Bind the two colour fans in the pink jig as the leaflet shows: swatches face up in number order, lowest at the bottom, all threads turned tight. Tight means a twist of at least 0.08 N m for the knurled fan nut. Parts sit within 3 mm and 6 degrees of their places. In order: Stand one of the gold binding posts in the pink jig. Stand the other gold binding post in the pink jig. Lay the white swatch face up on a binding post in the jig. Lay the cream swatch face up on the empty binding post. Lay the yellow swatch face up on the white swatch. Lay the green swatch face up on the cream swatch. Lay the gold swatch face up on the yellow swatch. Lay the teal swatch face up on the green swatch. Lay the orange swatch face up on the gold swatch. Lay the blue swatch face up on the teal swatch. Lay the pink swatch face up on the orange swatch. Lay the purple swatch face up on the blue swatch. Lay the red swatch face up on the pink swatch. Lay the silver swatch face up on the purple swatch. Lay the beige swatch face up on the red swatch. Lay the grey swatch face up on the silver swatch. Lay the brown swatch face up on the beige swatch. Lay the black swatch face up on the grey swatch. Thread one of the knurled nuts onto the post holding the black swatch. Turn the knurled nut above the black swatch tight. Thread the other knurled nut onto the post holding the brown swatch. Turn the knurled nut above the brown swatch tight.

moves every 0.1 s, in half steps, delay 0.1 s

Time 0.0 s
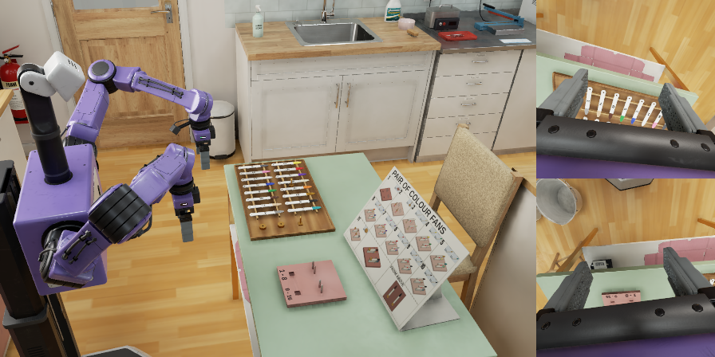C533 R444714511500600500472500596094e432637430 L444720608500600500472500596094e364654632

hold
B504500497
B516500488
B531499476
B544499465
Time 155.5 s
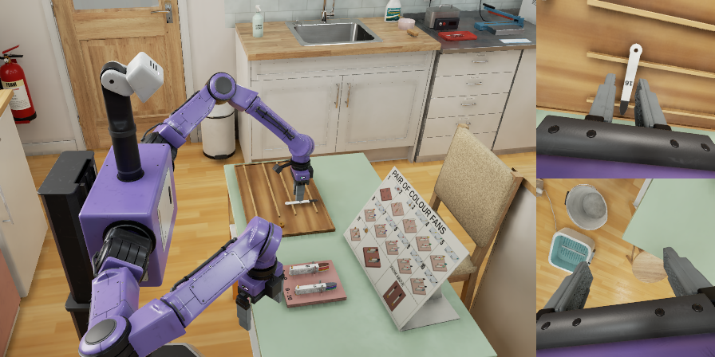C533 R497714438500600500565500576094e435675384 L528763615499600500482500598028e460658622

hold
hold
hold
hold
L500516500
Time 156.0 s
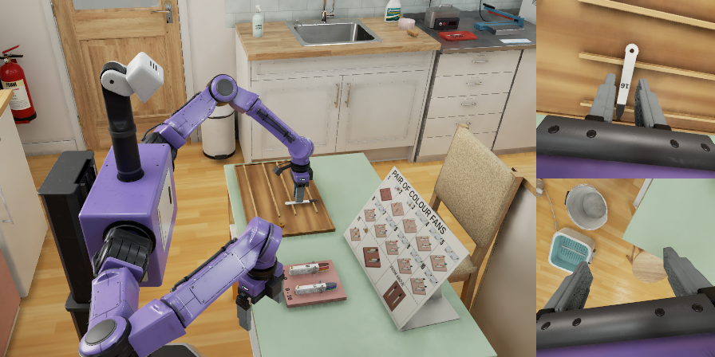C533 R497714438500600500565500576094e435675384 L528765616500600500482500598028e461660622

L498530502
L498530502
L500516502
L500506500
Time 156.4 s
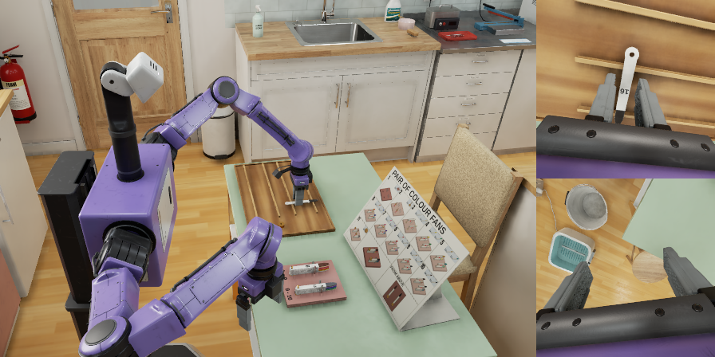C533 R497714438500600500565500576094e435675384 L528769616499600500482500598028e463662622

hold
hold
L500500500500500500472
hold
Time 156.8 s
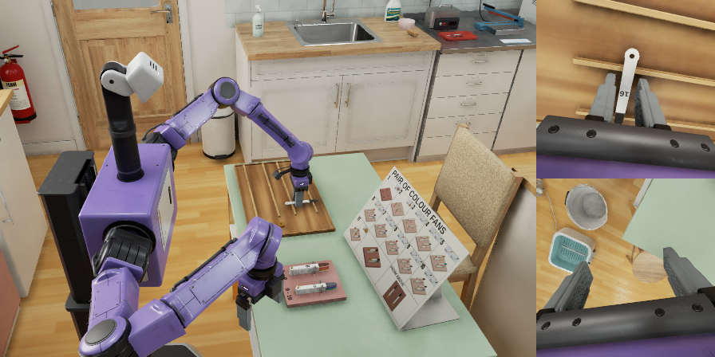C533 R497714438500600500565500576094e435675384 L528770616500600500482500598028e463662621

hold
hold
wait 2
L501474496
L500448488e481474503
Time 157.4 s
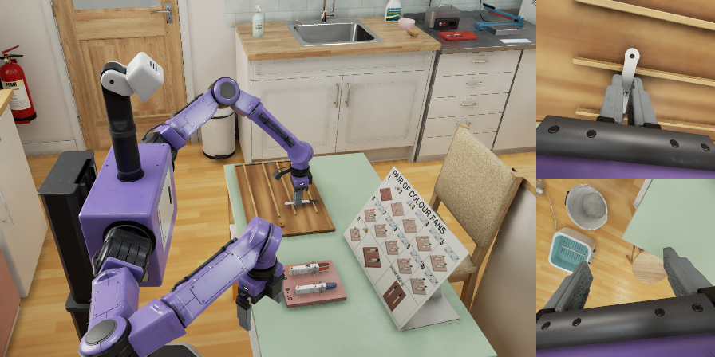C533 R497714438500600500565500576094e435675384 L528770616499600500482500598013e462662621

L501432458
L501438423
L504458393
L505480379
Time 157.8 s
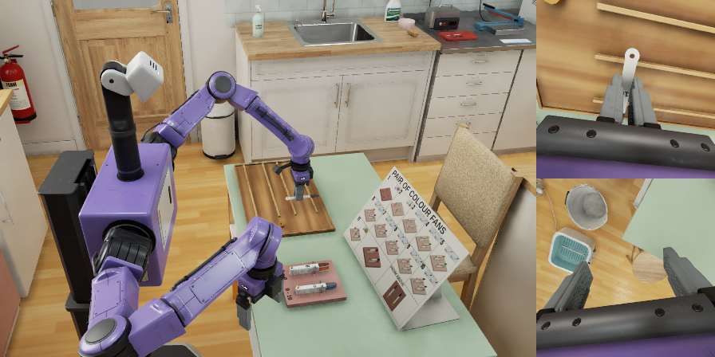C533 R497714438500600500565500576094e435675384 L528760609500600500482500598013e461656620

L504496375e530482442
L504502375498500500500e530488442
L504502375e531492438
L502500372e532492431
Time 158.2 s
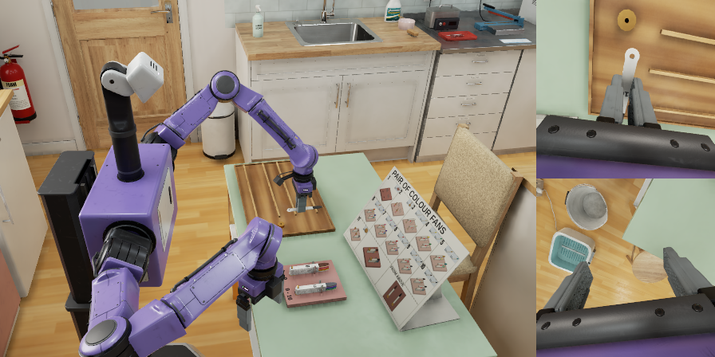C533 R497714438500600500565500576094e435675384 L529757584500600501482499598013e467651605

L504498373e531494426
L504500373e529500426
L504500373e528504424
L504500373e524508423
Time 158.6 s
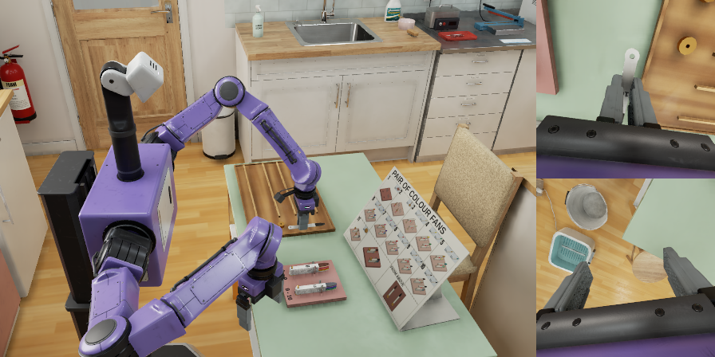C533 R497714438500600500565500576094e435675384 L529757560500600500482500598013e473651591

L504500375e522510421
L504500375e520516420
L506502373e518522418
L508504375e516530418
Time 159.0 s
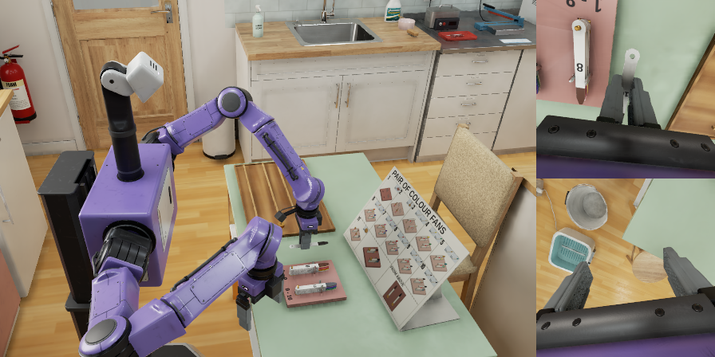C533 R497714438500600500565500576094e435675384 L530757537499600500482500598013e477653576

L510510384e516536422
L512512397e512540429
L512512419e510538443
L510510443
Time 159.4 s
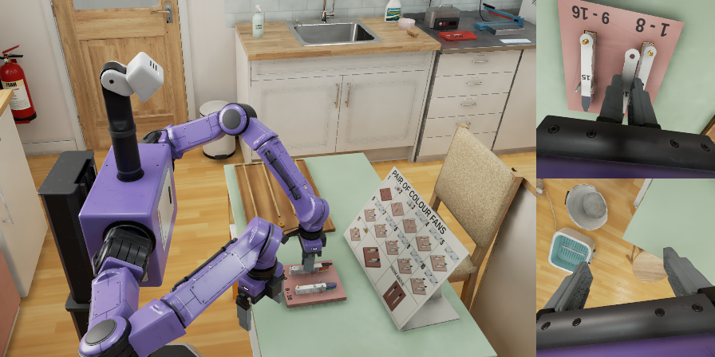C533 R497714438500600500565500576094e435675384 L531759516499600500482500598013e479661562

L507506471
hold
hold
hold
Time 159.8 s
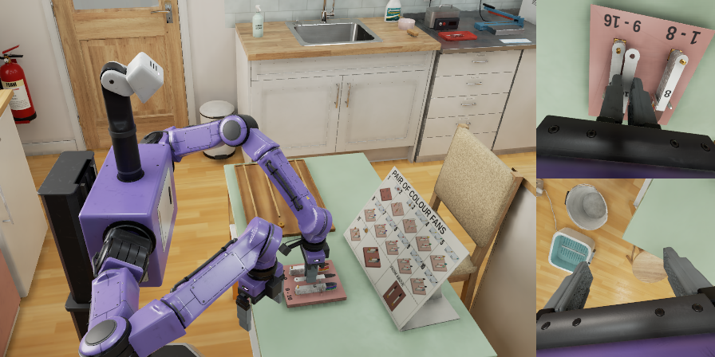C533 R497714438500600500565500576094e435675384 L532760510500600500482500598013e479663559

hold
L502502486
L505504472500498500500
L504506474
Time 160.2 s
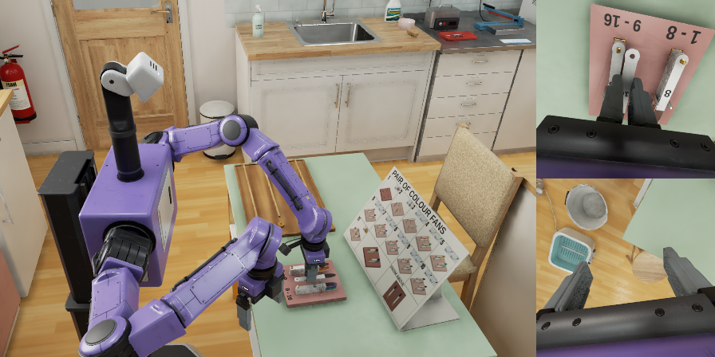C533 R497714438500600500565500576094e435675384 L533760510500600500482500598013e479663559

L502510486
L502516498
L500520502
L500516502
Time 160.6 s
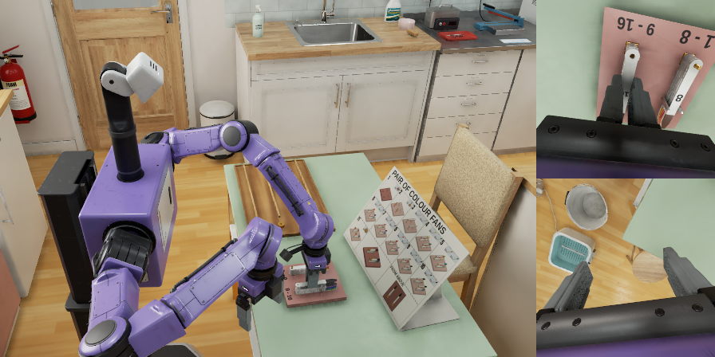C533 R497714438500600500565500576094e435675384 L533763506500600500481500598013e480666556

L500510500500500500515
hold
hold
hold
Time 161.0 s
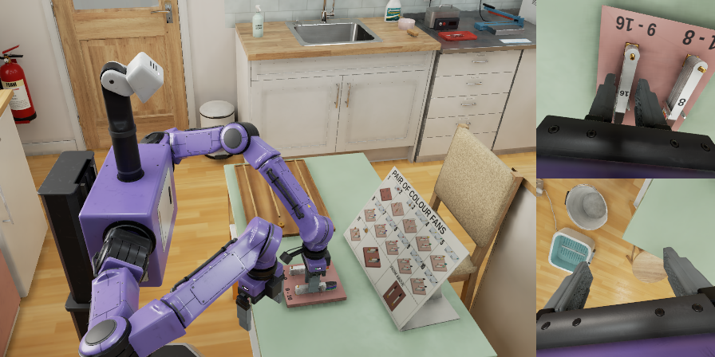C533 R497714438500600500565500576094e435675384 L533764506500600500481500598028e480667556

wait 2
L497478508500500500514
L492458521
L484452556500496500500
L474466589500490500500e484436566
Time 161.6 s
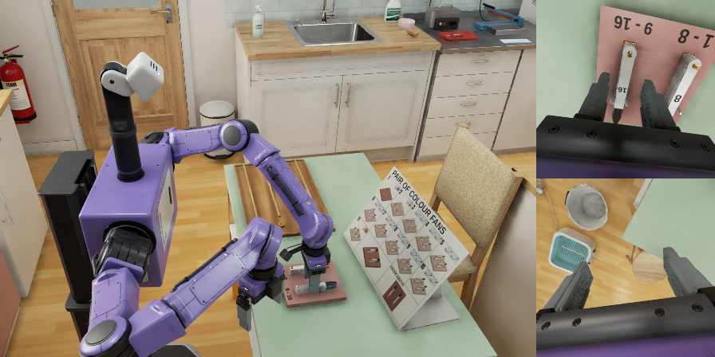C533 R498714438500600500565500576094e435675384 L533761508500600500481500598042e479664557

L468482612500484500500e482440578
L467496618500482500500
L467502620500482502500
L465504620502482502500
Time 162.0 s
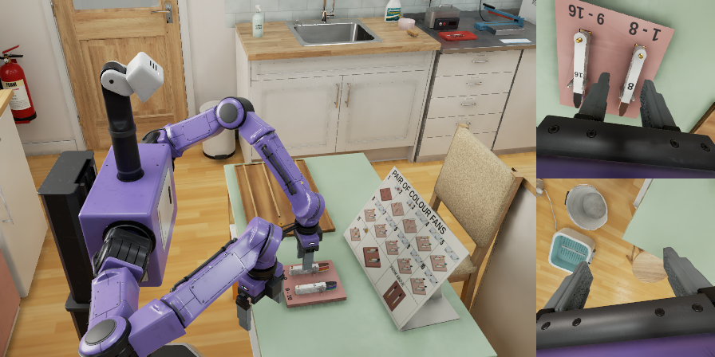C533 R497714438500600500565500576094e435675384 L527757528501600500472501596042e475651573

L465504622502482502500
L465504622502482500500e471470572
L465504622500480500500
L465506620500480502500
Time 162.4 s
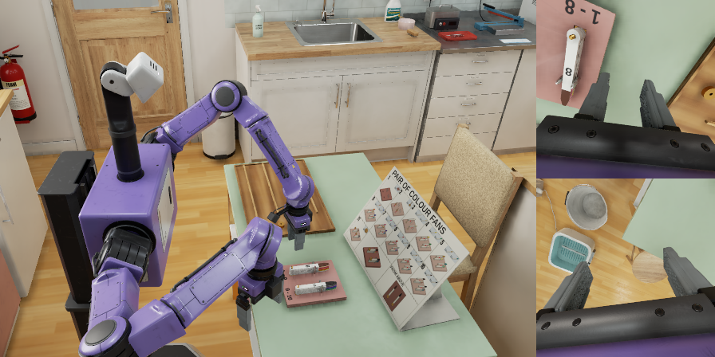C533 R497714438500600500565500576094e435675384 L522757548500600500463500593042e471646583

L465506620500482502500
L467506618502482502500
L469514608502484500500e470496556
L474526593502484500500e482506548
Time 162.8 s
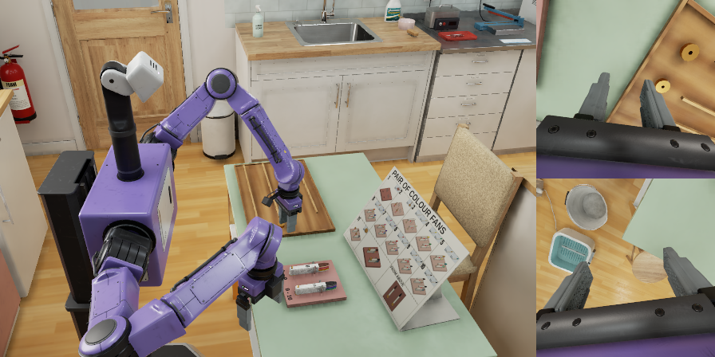C533 R497714438500600500565500576094e435675384 L515758572500600499450501587042e463642598

L481536564e497514530
L490538537
L496526513
hold
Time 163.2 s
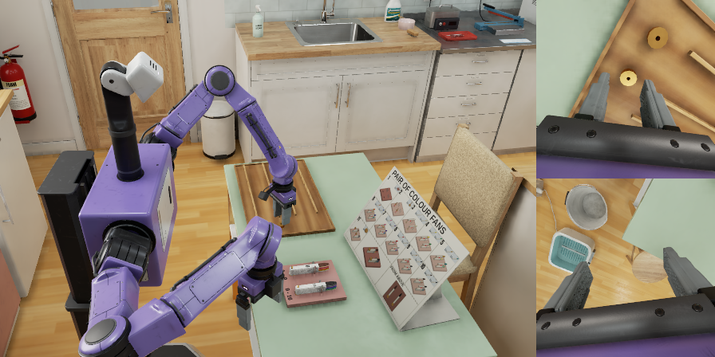C533 R497714438500600500565500576094e435675384 L512764583500600499446500584042e463644603

L500502500
hold
hold
L500520502
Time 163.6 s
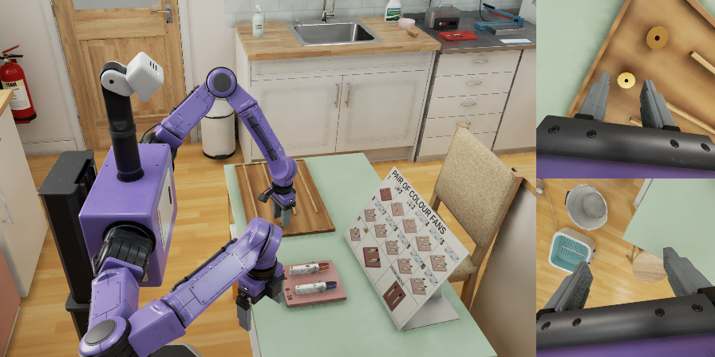C533 R497714438500600500565500576094e435675384 L512765583500600500446500584042e463645602

L498536502
L498536502
L500520500
hold
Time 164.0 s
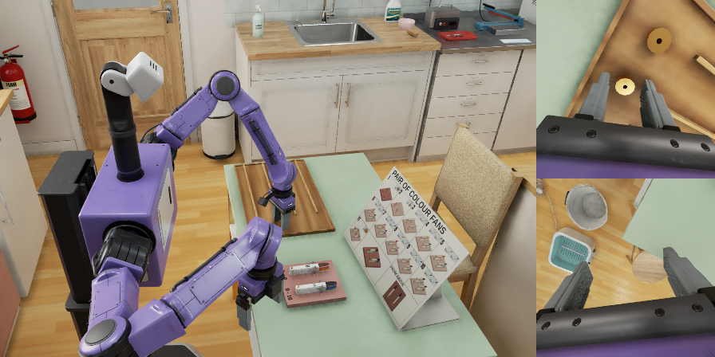C533 R497714438500600500565500576094e435675384 L512771584500600500446500584042e467647601

hold
hold
L500500500500500500460
L500500500500500500460
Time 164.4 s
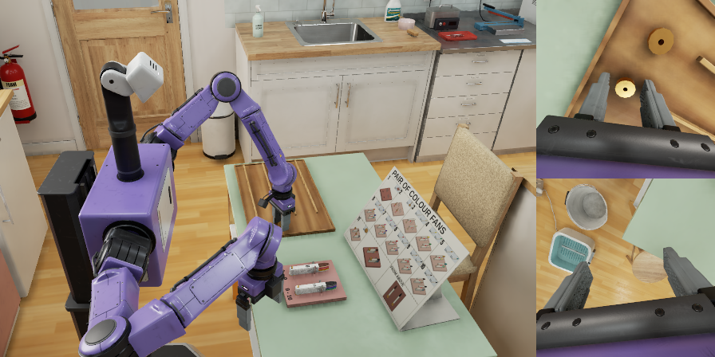C533 R497714438500600500565500576094e435675384 L512771584500600500446500584042e467648601

L500500500500500500469
hold
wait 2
L500472500500498500500
L501444496500494500500
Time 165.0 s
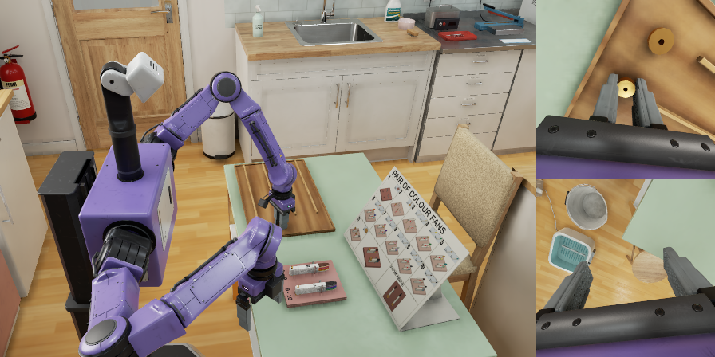C533 R497714438500600500565500576094e435675384 L512771584500600500446500584022e466647601

L504418476500486500500
L505412448500478500500e466454474
L511432415500472500500
L517462391500470502500
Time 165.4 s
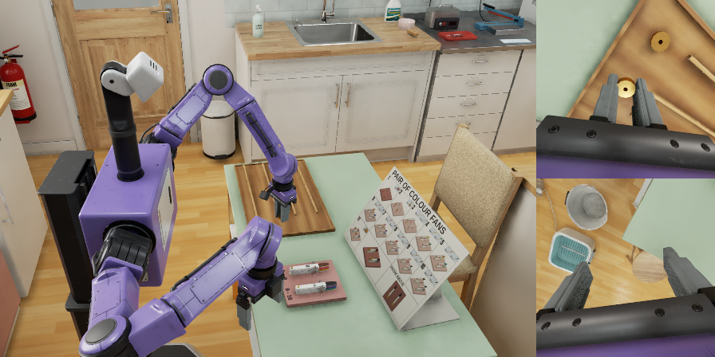C533 R497714438500600500565500576094e435675384 L513756578501600500438500578022e460638597

L519488377500470502500
L520498372498470500500
L520500372498470500500e526510411
L520500372498470500500e523516415
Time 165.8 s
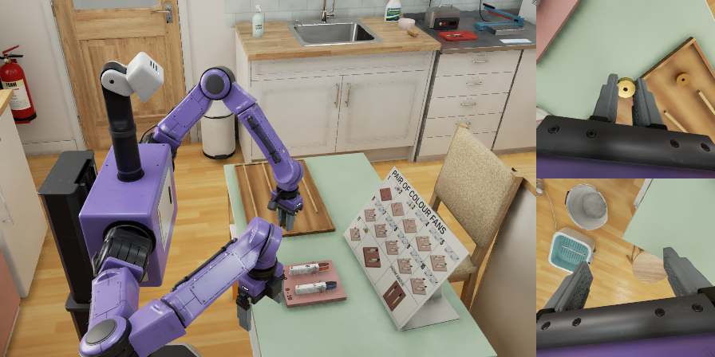C533 R498714438500600500565500576094e435675384 L516754558500600501425499566022e463638583

L520500372498470500500e519522414
L520500372498470500500e513526413
L520500372498470498500e509530412
L518500373500470498500e513536425
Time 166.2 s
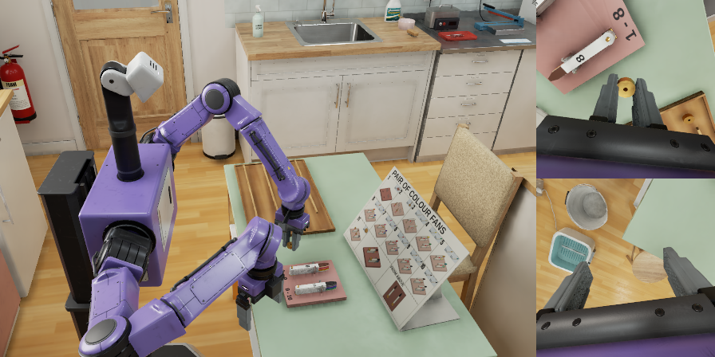C533 R497714438500600500565500576094e435675384 L520754532499600500412499548022e467643563

L517500379500472498500e521542447
L517500391498476500500e528546466
L515500415498484500500e525542482
L512500441e520534489
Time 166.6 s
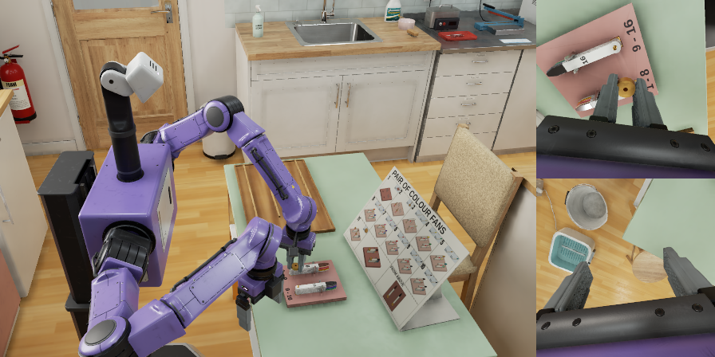C533 R497714438500600500565500576094e435675384 L522754512500600500406499534022e470649555

L507500469e511520498
L502498488
hold
hold
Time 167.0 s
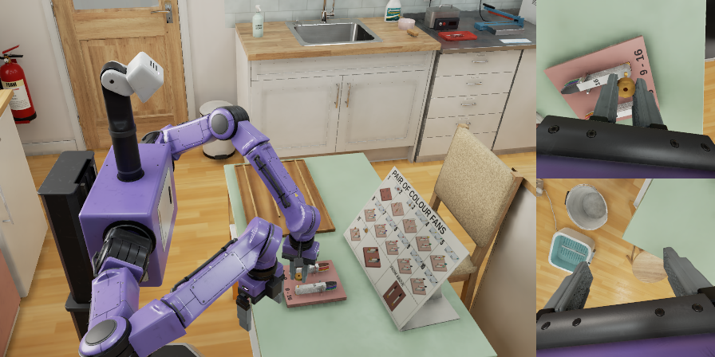C533 R497714438500600500565500576094e435675384 L523754504500600500405500531022e473654554

hold
L500518502e509512506
L500532502e516522511
L500540502e517526507
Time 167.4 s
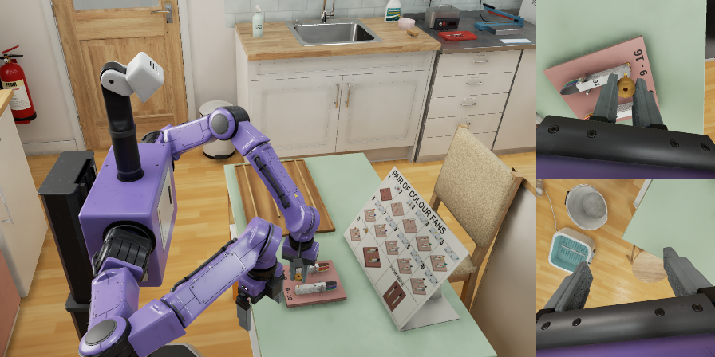C533 R497714438500600500565500576094e435675384 L523755504500600500405500531022e473654554

L502534502e512520502
L500524500
L500516500
L500508500
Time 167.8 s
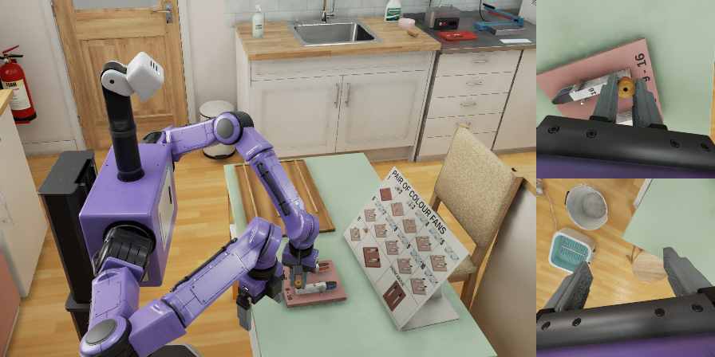C533 R497714438500600500565500576094e435675384 L523761504500600500405500531022e476658555

L500506500500508500500
L500504500500546500500
L500504500500590500500
L500504500500620500500e523526541
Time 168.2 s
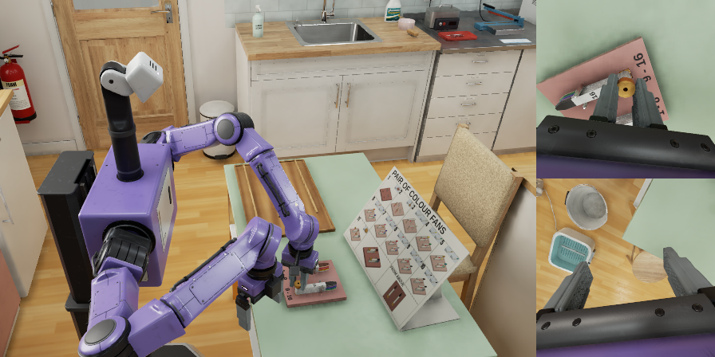C533 R497714438500600500565500576094e435675384 L523762504500600500416500554022e477660556

L500504502500630500500
L500504502500632502500
L500504502500632502500
L500504500500632500500
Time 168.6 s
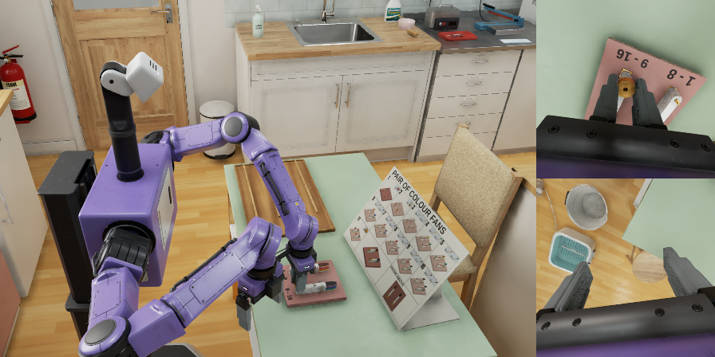C533 R497714438500600500565500576094e435675384 L523762504500600500473500596022e480663562

L500504500500632500500
L500504500500632500500e515534531
L500504500500632500500
L500504502500632500500e515540531
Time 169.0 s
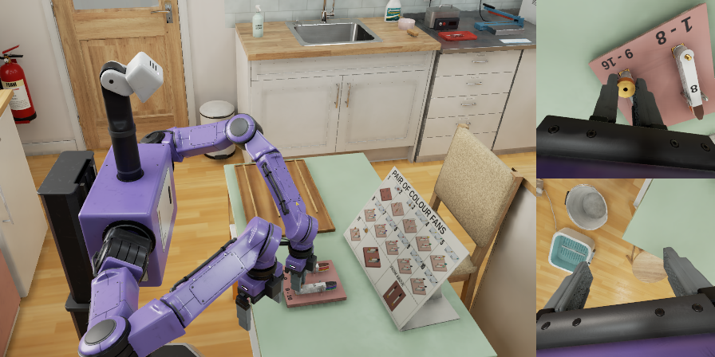C533 R497714438500600500565500576094e435675384 L523762504500600500553500585022e483669567

L500504502500632500500
L500504500500632500500e512544524
L500504500500632500500
L500504500500632500500
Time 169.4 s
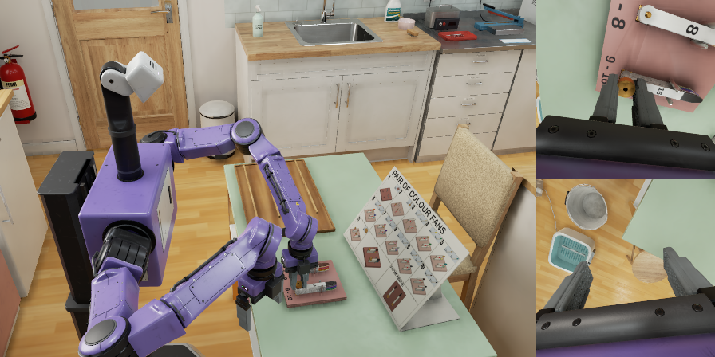C533 R497714438500600500565500576094e435675384 L523762504500600500600500507022e486677573

L500504502500632500500e507540517
L500504500500632500500
L500504500500632500500e506544513
L500504500500632500500
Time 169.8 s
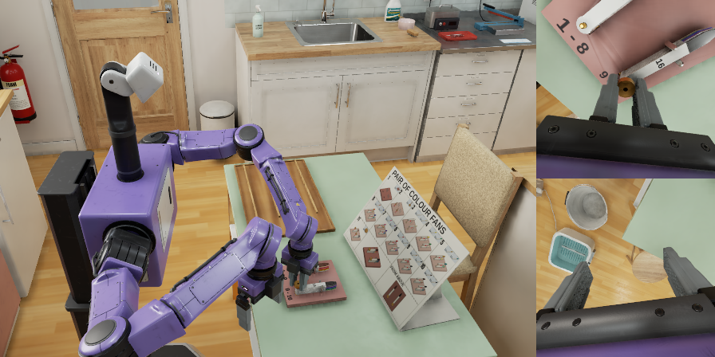C533 R497714438500600500565500576094e435675384 L523762504500600500572500431022e487684576

L500504502500632500500e502538514
L500504502500632500500
L500504502500632500500e502538511
L500504500500632500500
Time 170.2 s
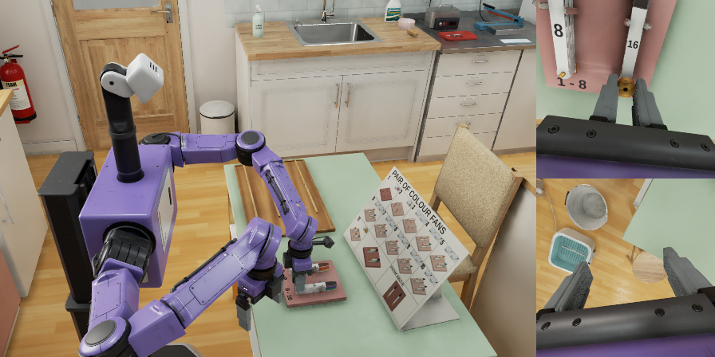C533 R497714438500600500565500576094e435676384 L523762504500600500507500400022e487688578

L500504502500632500500e499540508
L500504502500632500500
L500504502500624500500e500534502
L500504502500592500500
